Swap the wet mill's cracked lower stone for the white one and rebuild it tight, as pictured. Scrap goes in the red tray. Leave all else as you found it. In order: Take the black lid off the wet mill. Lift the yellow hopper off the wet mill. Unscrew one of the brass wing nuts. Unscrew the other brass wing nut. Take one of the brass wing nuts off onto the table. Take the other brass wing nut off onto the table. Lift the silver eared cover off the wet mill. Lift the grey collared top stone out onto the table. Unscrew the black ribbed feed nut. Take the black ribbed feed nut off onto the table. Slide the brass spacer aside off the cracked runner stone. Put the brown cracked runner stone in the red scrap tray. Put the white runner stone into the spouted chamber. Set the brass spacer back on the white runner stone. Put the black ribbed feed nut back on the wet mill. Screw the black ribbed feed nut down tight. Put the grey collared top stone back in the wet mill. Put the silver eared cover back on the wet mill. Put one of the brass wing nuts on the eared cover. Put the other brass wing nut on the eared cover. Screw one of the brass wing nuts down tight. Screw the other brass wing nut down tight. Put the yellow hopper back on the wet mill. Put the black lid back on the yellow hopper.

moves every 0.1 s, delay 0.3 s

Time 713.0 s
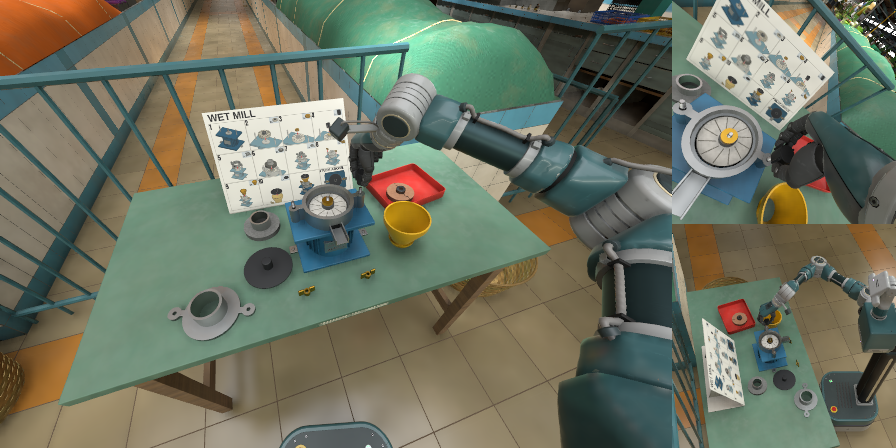C547 R509593366500600500469500595021t515527624i524563626m507564625r490542556l478542551e591559305 E497547

R478508493e485502508
R488508496
R496505498
hold
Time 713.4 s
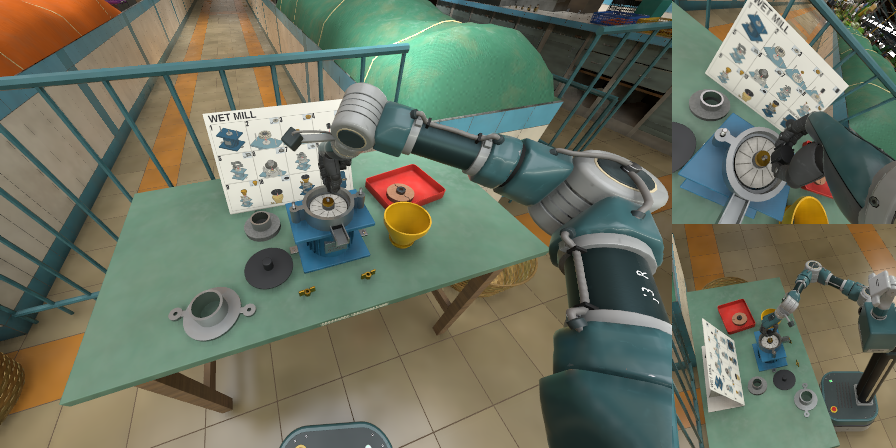C547 R497595363500600500469500595021t515527624i524563626m507564625r490542556l478542551e582558311 E497547

hold
hold
hold
hold
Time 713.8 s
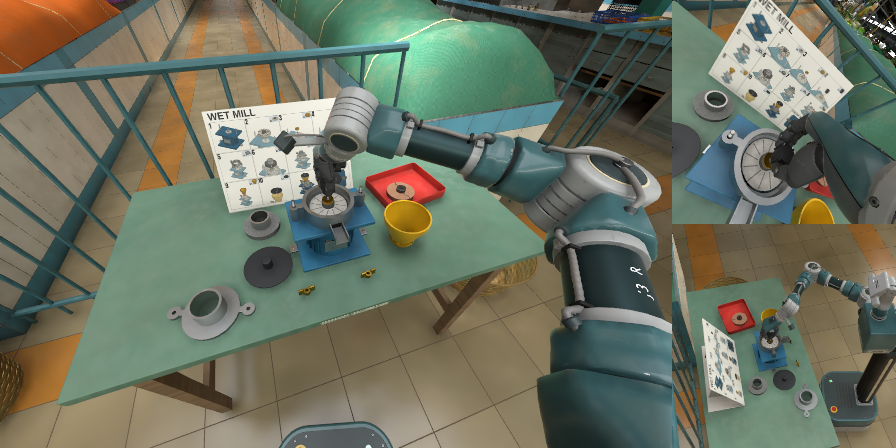C547 R496595363500600500469500595021t515527624i524563626m507564625r490542556l478542551e581558311 E497547

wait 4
R499500498501500500500
R499500497
R499500496501500501500
R499500496501500501500
R499502497
R499504498501500500500
R499505499
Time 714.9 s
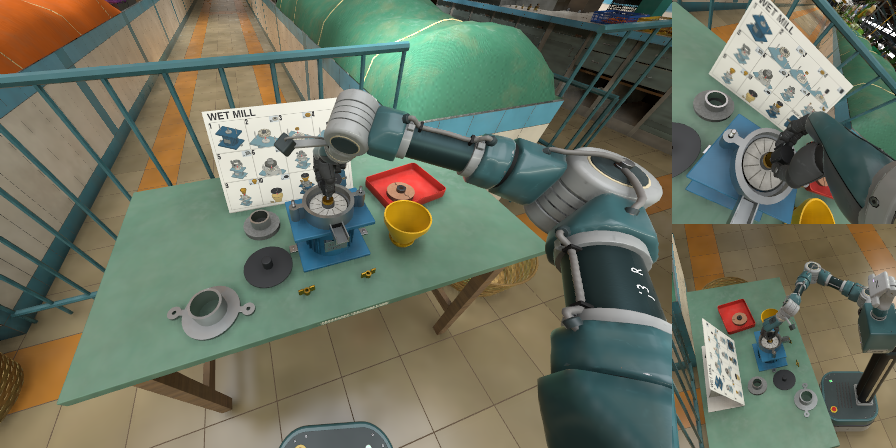C547 R496595362499600501469499595021t515527624i524563626m507564625r490542556l478542551e582558310 E497547

R500505499
R500505499
R499506499
hold
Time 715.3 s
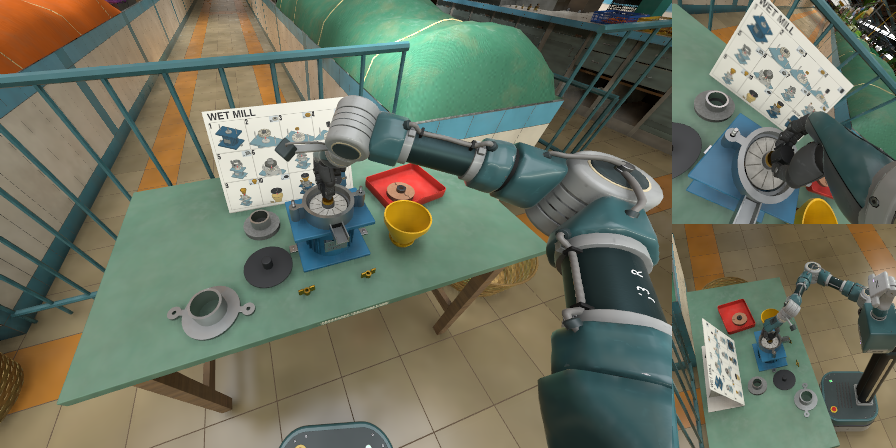C547 R496597362499600502469498595021t515527624i524563626m507564625r490542556l478542551e583559310 E497547

hold
R499501499t502513497i499494498m499495498r500501500
Rt501505499i500498499m500498499
R499500499t500499500i500501500m500501500r500499500
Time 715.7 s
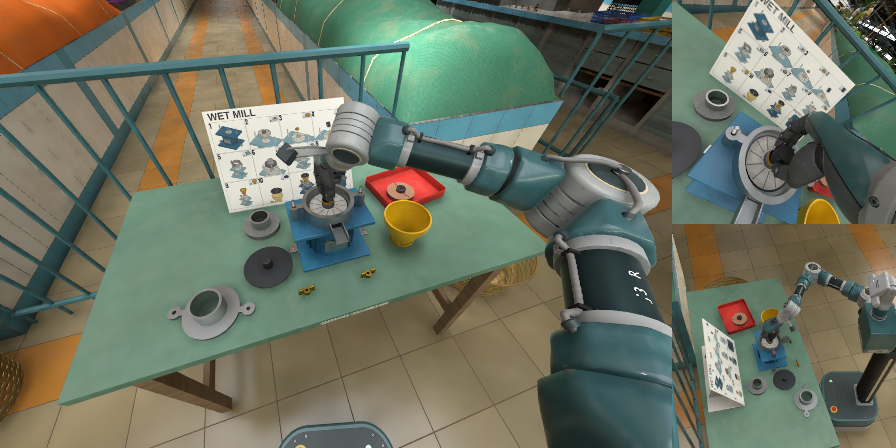C547 R496599362499600502469497595021t515527624i524562626m507564625r490542556l478542551e583560310 E497547

R499499498t500499500i500501500r500499500
R499498498t500499500i500502500m500502500
R499497499t500498500i500502500m500503500
R500490499t500495500i500506500m500506500r500500501l500500501
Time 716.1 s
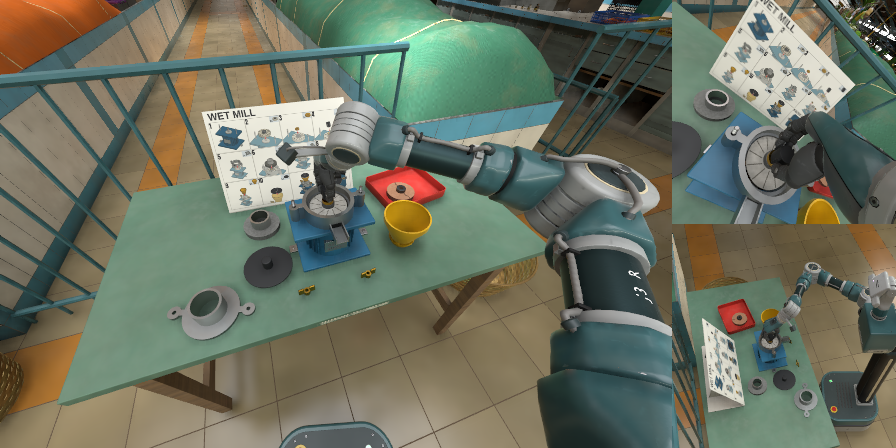C547 R496598362499600502469498595024t514525624i524564626m507565625r490542556l478542551e582560310 E497547

R499484499t500490500i500512500m500511500r500500503l500498504
R499480499t501487500i500516500m500514501r500499504l501497504
R499481500499500499500r500499507l500499503
R500489502t500495500m499506500l501498503
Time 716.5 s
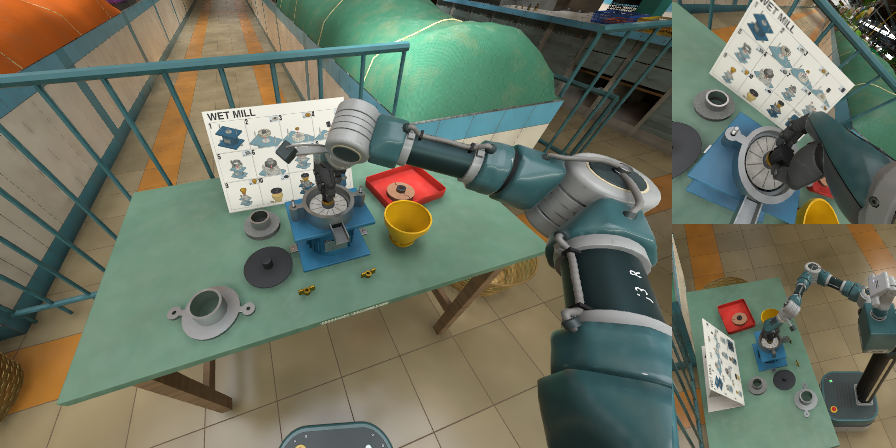C547 R496596362499600502469498595031t514522624i524568626m507569625r490542557l478542551e582558310 E497547

R500498502498500499500t500499500r500500504l501499503
R499502501r500500502l501499503
Rr500500502
Rl500500502
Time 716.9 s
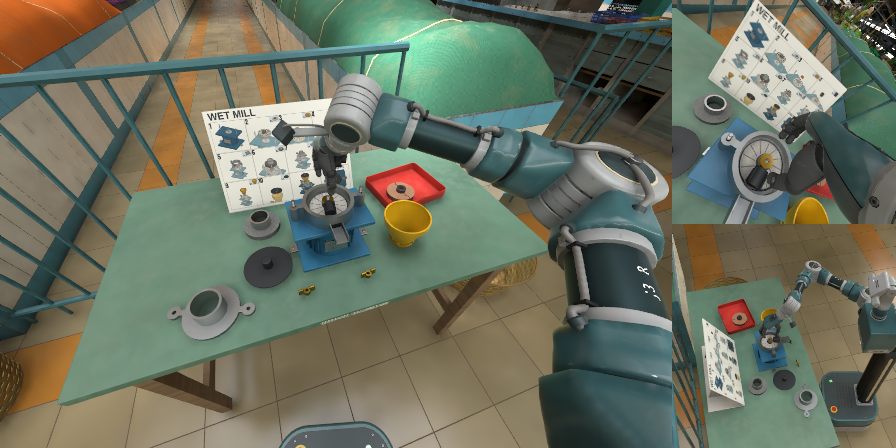C547 R497591363500600500469500595055t515511624i524582626m506582625r490541564l479539557e581556311 E497547

hold
hold
Rt516506501i500510499m500504501r500499501
Rt542530493i501528494m500520502r500498514l500499504
Rt554553477i502549482m499545496r497523547l497508529
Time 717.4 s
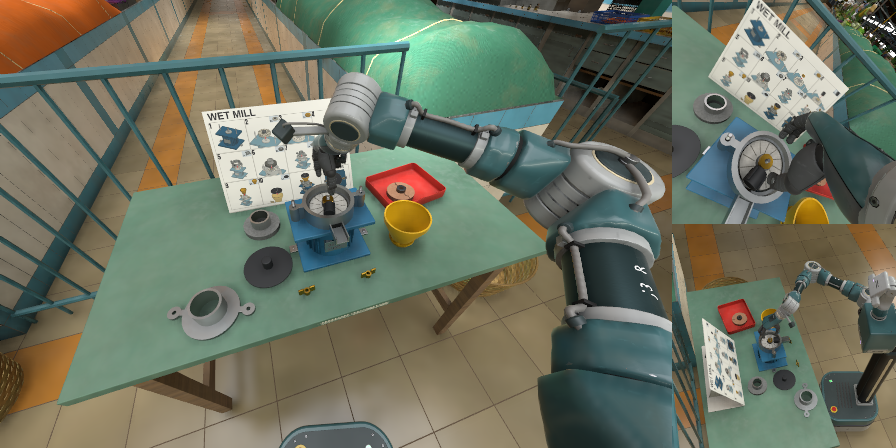C547 R497591363500600500469500595055t515512624i524582626m506582625r490541566l479539559e581556311 E497547

Rt538569460i502549474m498560482r492574549l486542544
Rt505567454m498550476r493605515l480575528
Rt485546468m499527481l481572501
Rt483524483i501505495m500505495r500530486l494542487
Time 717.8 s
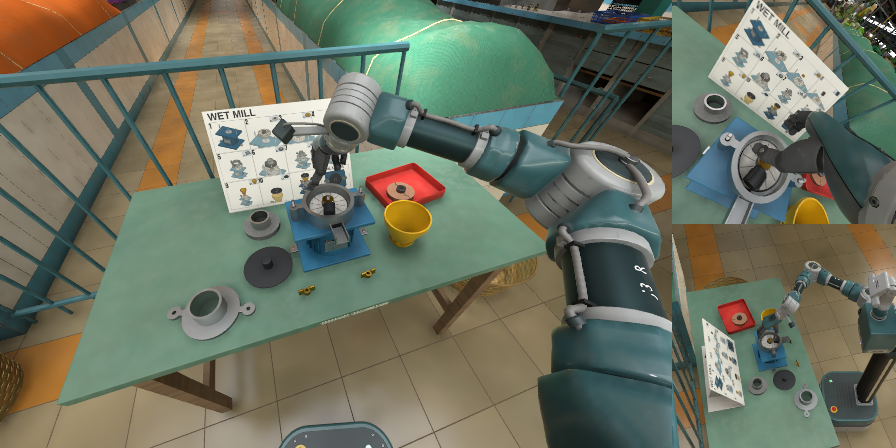C547 R497591363500600500469500595050t574570597i526634606m505636617r485582621l470557599e581556311 E497547

Rt490505500i501498502m500491508r500502497l499516488
Rt494493511i502491509m500444523r501471516l502498501
Rt490484517i502477518m501401497r505423507l508458514
Rt482479517i502473519m501404456r507403468l516423494
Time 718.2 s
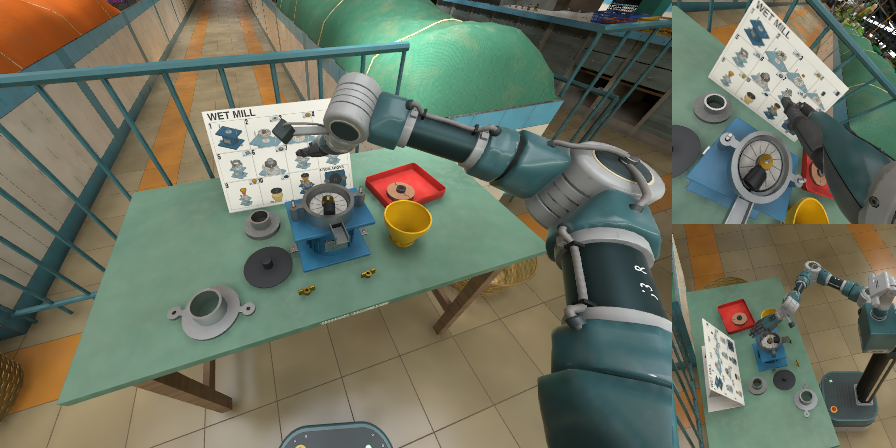C547 R497591363500600500469500595024t557603575i527641600m504645611r483636606l459618590e581556311 E497547

Rt478483511m499444440r506429444l517428462
Rt486490504r502474447l516462453
Rt493497499i499495502l507495470
Rt500497501m500500494r500501493l500500490
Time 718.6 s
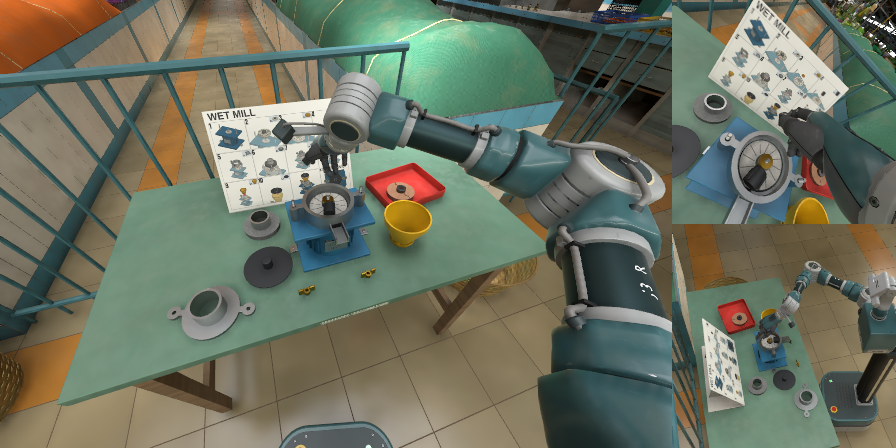C547 R497591363500600500469500595000t539584593i529615619m505540581r490539584l472543587e581556311 E497547

R499500497t500497501m500501496r500500498l500500497
R498501487496500499500r500501498l500500498
R498503477492500497500t500499500l500500498
R496503470490500497500t499500500e498495501
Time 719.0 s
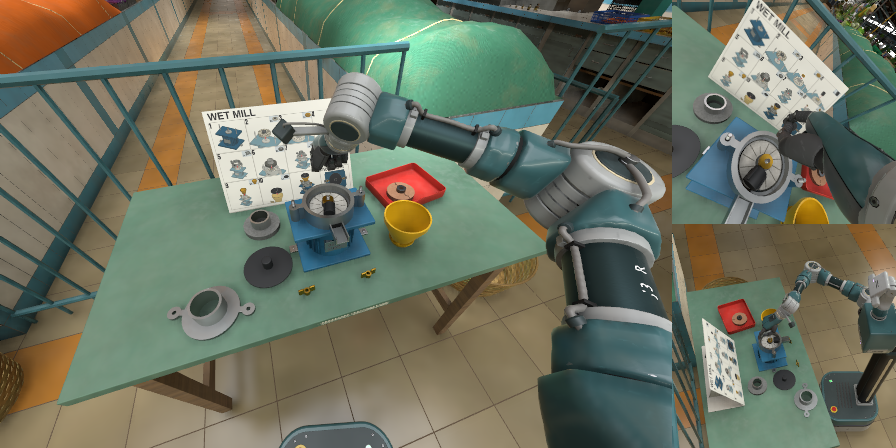C547 R497591362500600499469501595000t533579594i528610621m505540564r490537560l478537556e581556311 E497547

R497505472490500497500l500500499
R501510484493500498500
R504515498
R508511505
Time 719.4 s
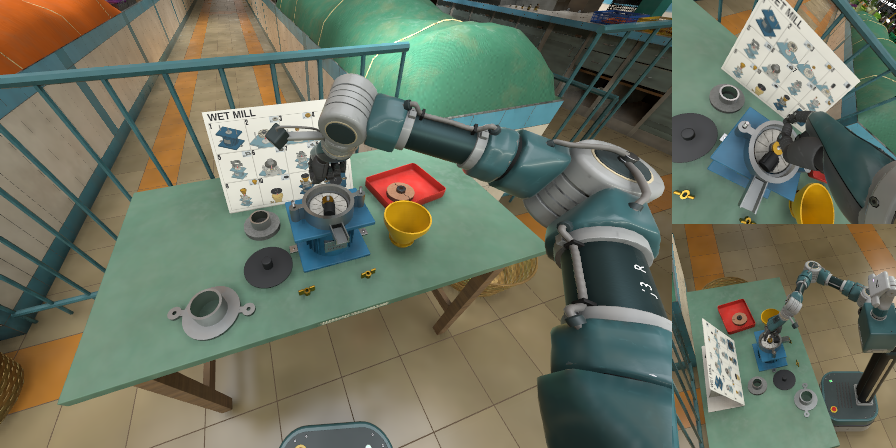C547 R496593352504599488469513594000t533578594i528610621m505540564r490538558l478537555e580556311 E497547

R510504505
R511500502
R513499500
R515500499
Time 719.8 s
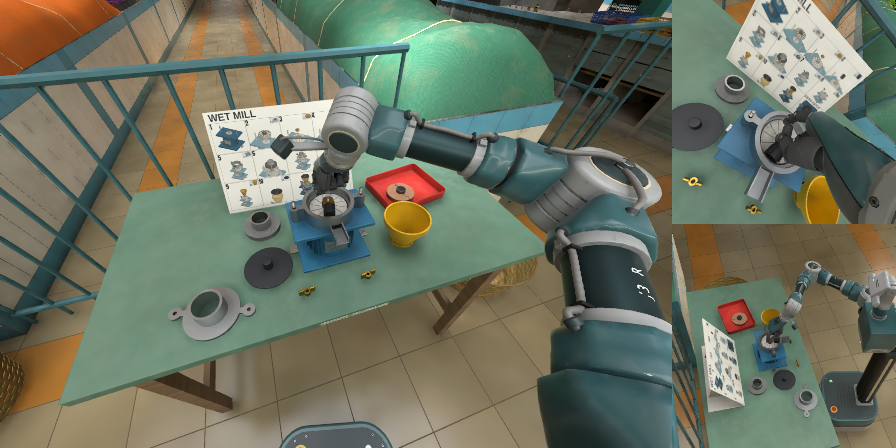C547 R499598352504599485469516594000t532578594i528610621m505540564r490538558l478537555e582558310 E497547

R517499499
R516500495
R513500490
R507500486
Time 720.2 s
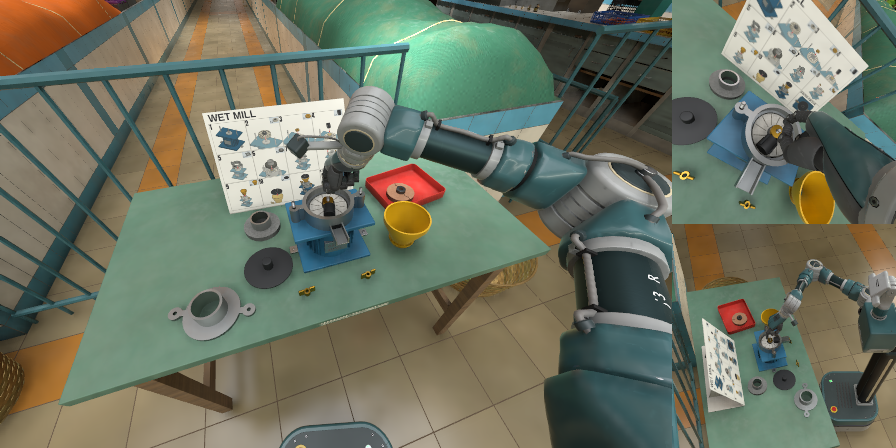C547 R505598353504599485469516594000t532578594i528610621m505540564r490538558l478537555e587559307 E497547

R502499484
R496499484
R491500486
R486500490e492495505
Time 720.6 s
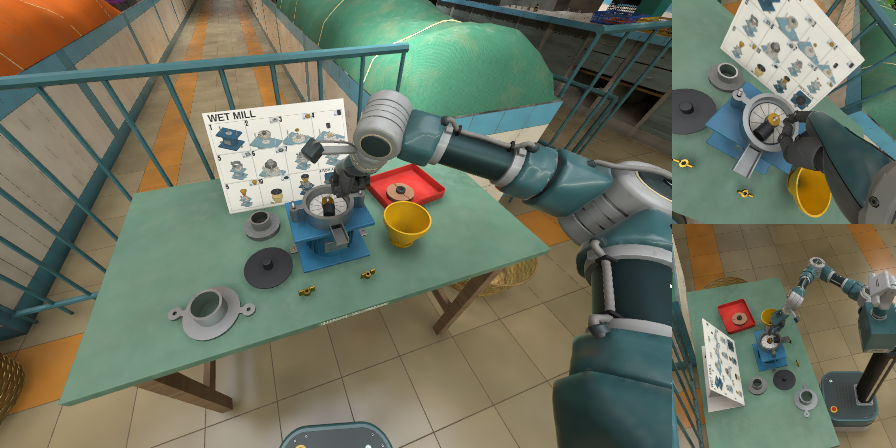C547 R509598348504599485469516594000t532578594i528610621m505540564r490538558l478537555e592559305 E497547

R483500496
R483499502
R486500508
R491500512
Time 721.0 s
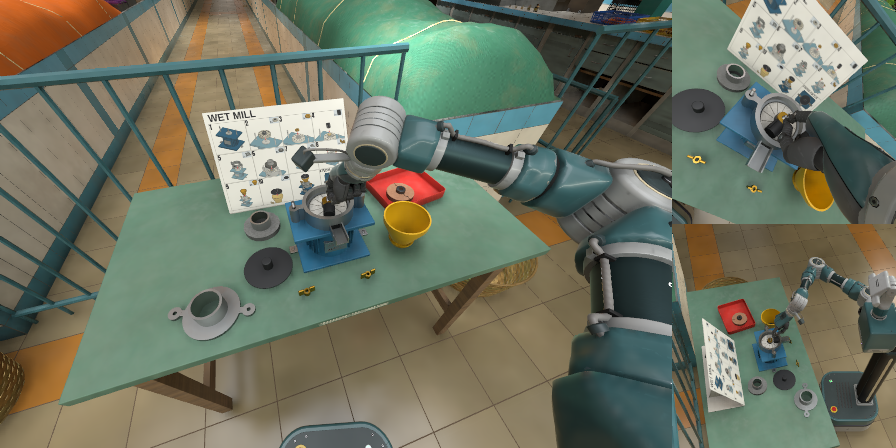C547 R505598345504599485469516594000t532578594i528610621m505540564r490538558l478537555e589557306 E497547

R496500514
R503500514
R509499512
R513499507
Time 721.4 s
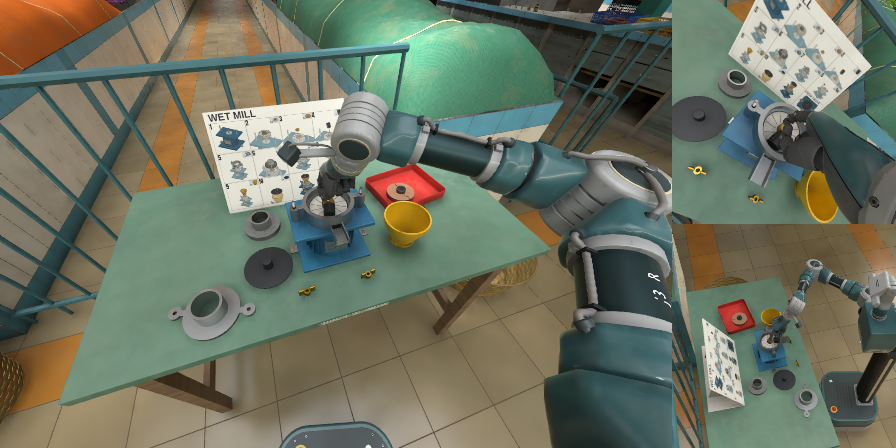C547 R501598349505599485469516594000t532578594i528610621m505540564r490538558l478537555e585558309 E497547

R515499501
R514500495
R512500490
R506500485
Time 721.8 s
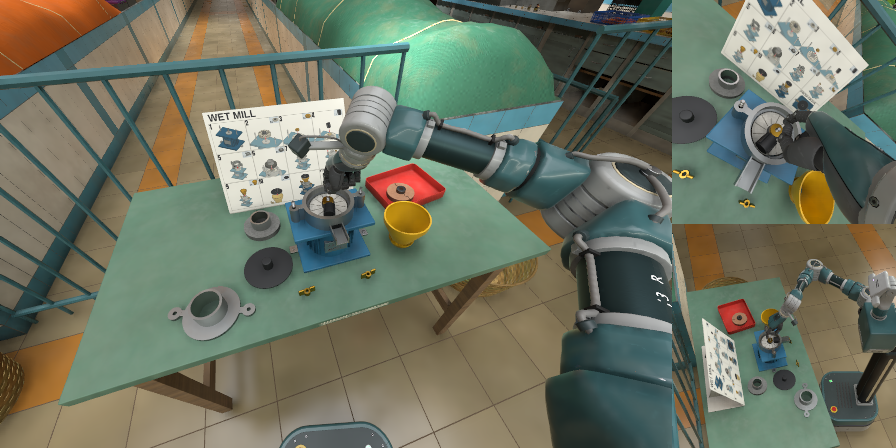C547 R507598353504599485469516594000t532578594i528610621m505540564r490538558l478537555e588558307 E497547

R501500483
R494500484
R490500487
R485499492
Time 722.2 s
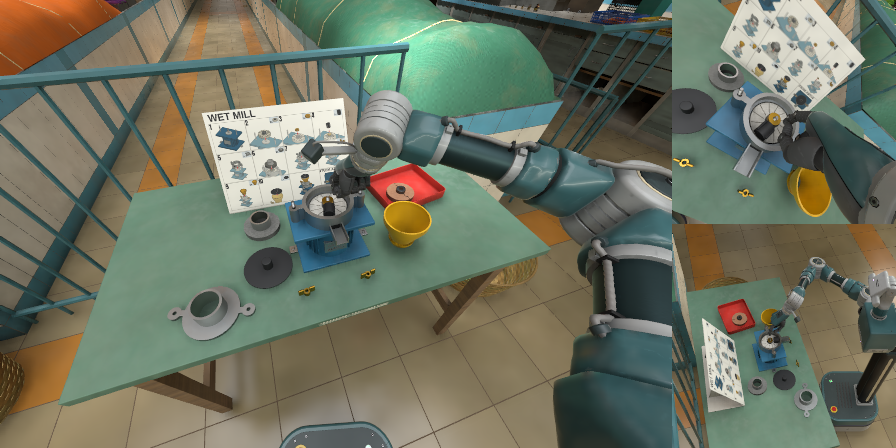C547 R509598347504599485469516594000t532578594i528610621m505540564r490538558l478537555e592559305 E497547

R483499497
R484500503
R487500508
R492500513e492498505
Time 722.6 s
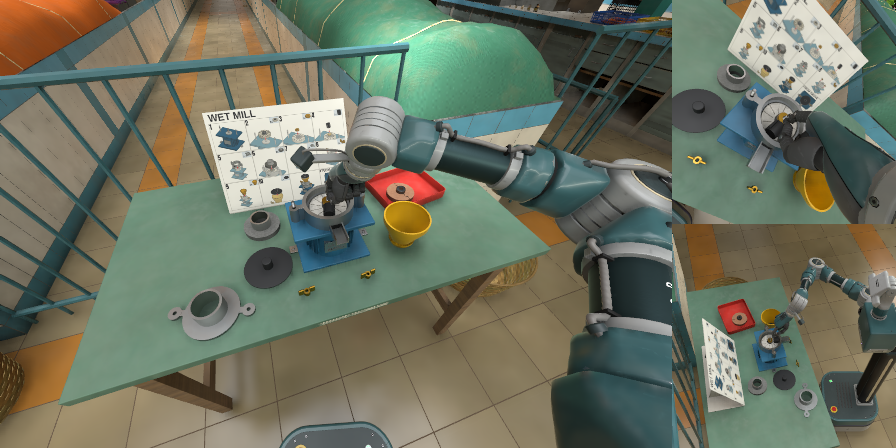C547 R504598345504599485469516594000t532578594i528610621m505540564r490538558l478537555e589559307 E497547

R498500515e494496503
R505500514e502500499
R510500510e505503497
R513499506e510501494
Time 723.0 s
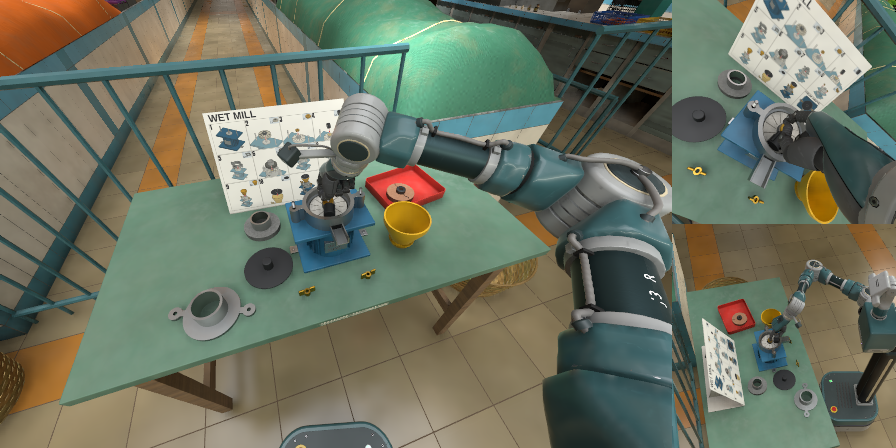C547 R502598350505599485469516594000t532578594i528610621m505540564r490538558l478537555e585558309 E497547

R515500500
R514500493
R511499488
R505500485
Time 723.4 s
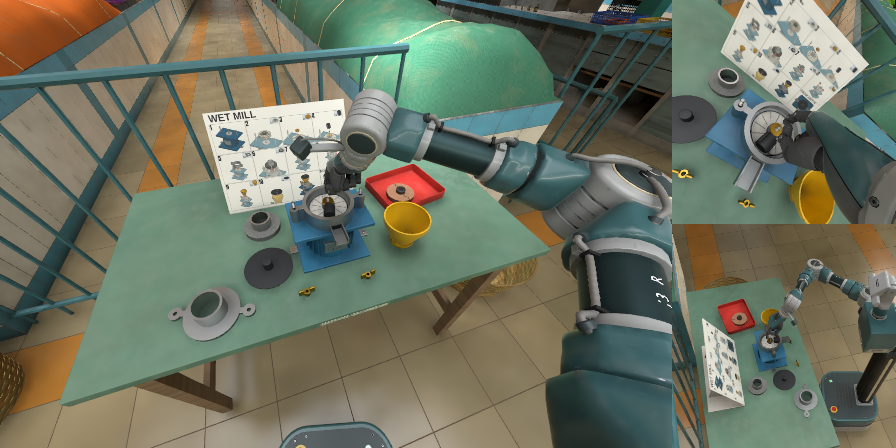C547 R506598353504599485469516594000t532578594i528610621m505540564r490538558l478537555e588558307 E497547

R499499484
R493500485
R488500487
R485500493
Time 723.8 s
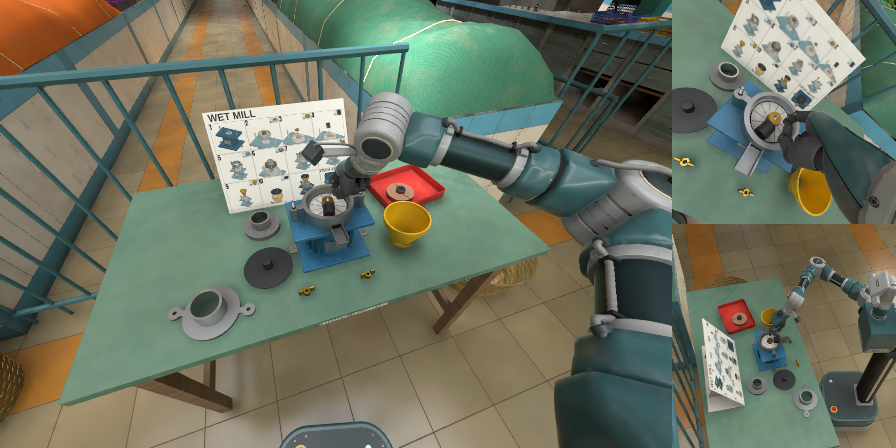C547 R509598348504599485469516594000t532578594i528610621m505540564r490538558l478537555e592558304 E497547

R483499498
R485499505
R488500510
R494500513
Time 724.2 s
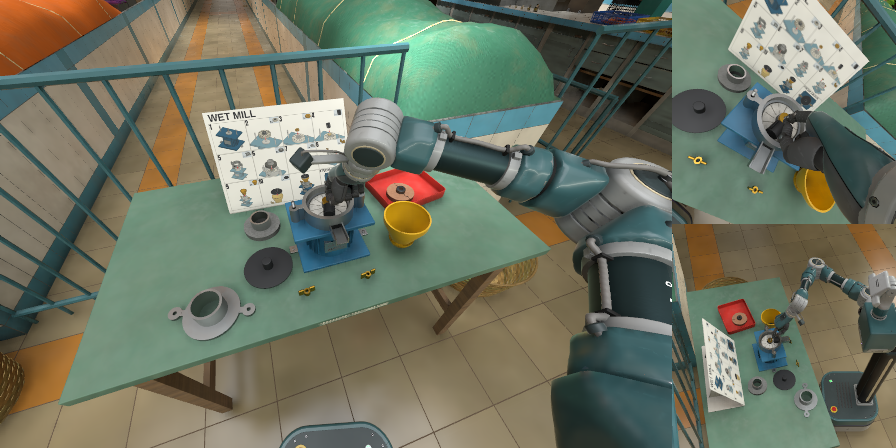C547 R503598345504599485469516594000t532578594i528610621m505540564r490538558l478537555e589558307 E497547

R499500514
R505500513
R510500510
R514500505
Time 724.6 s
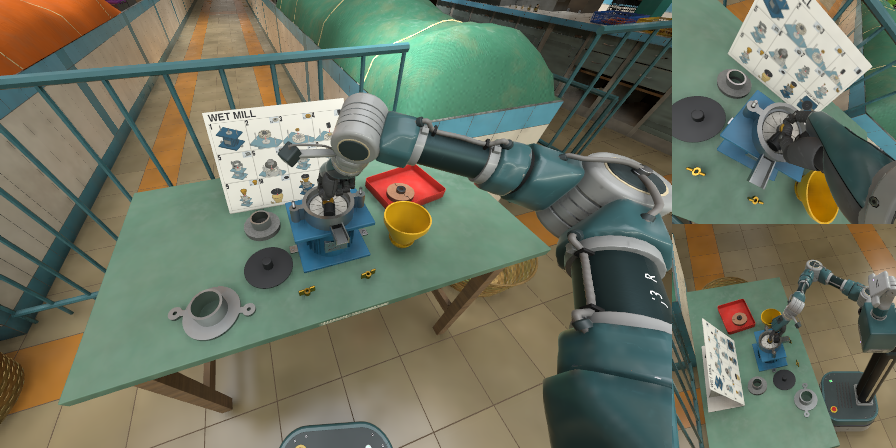C547 R502598350505599485469516594000t532578594i528610621m505540564r490538558l478537555e585559309 E497547

R515500499
R509499497
R503499498
hold
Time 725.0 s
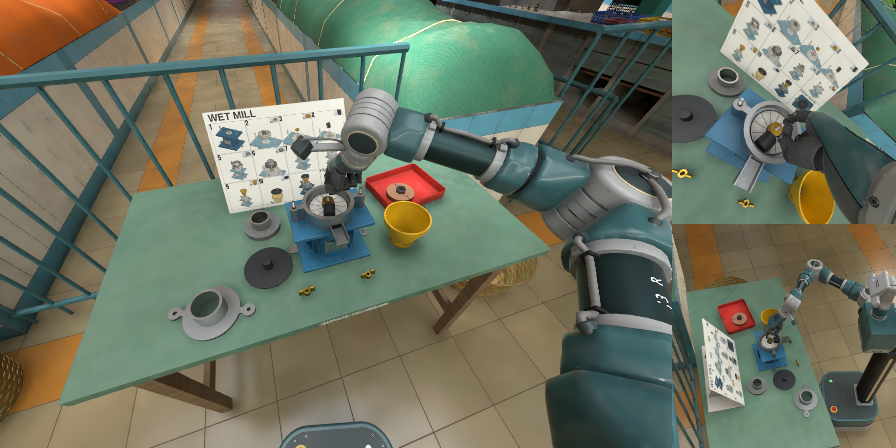C547 R507598353504599485469516594000t532578594i528610621m505540564r490538558l478537555e588559307 E497547

hold
hold
hold
R500499497
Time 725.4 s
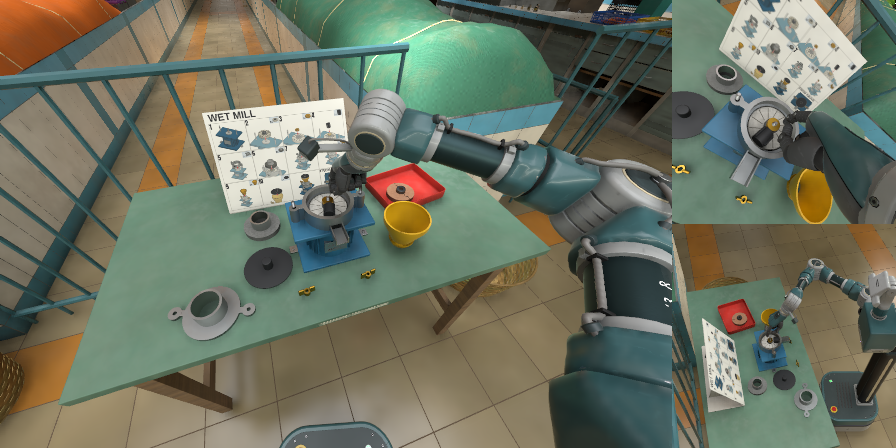C547 R508598352504599485469516594000t532578594i528610621m505540564r490538558l478537555e589559306 E497547

R502499496
R503499495
R503499494e504498497
R502499493e504497497
R501499494
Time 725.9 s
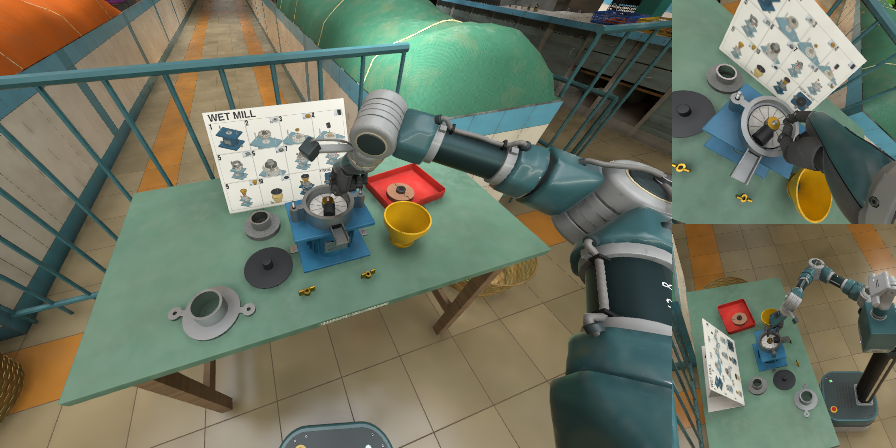C547 R509598351504599485469516594000t532578594i528610621m505540564r490538558l478537555e590559306 E497547

R500500494
R500500493
R499500493
R499499493
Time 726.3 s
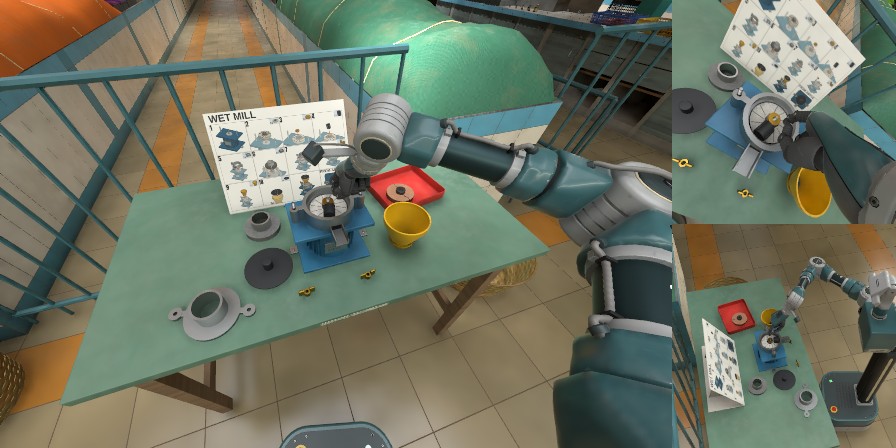C547 R509599349504599485469516594000t532578594i528610621m505540564r490538558l478537555e592559305 E497547

R497499493
R497499494
R496500494
R496500495
